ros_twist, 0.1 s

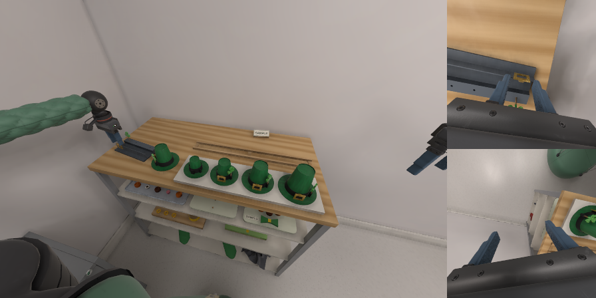R 551 -453 217, 0 0 -100, -42 91 0, 89. L 599 700 59, 0 0 -100, 17 98 0, 43. Base. Head 14 39. Camera 140 22 515, 75 19 -64, 25 -97 0

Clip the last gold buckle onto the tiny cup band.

right_twist: {linear: {x: 0.000, y: 0.000, z: 0.000}, angular: {x: 0.00, y: 0.00, z: 0.00}}
right_gripper: {position: 0.089}
left_twist: {linear: {x: 0.000, y: 0.000, z: -0.032}, angular: {x: 0.00, y: 0.00, z: 0.00}}
left_gripper: {position: 0.043}
cmd_vel: {linear: {x: 0.000, y: 0.000}, angular: {z: 0.00}}
head: {pan: 0.00, tilt: 0.00}
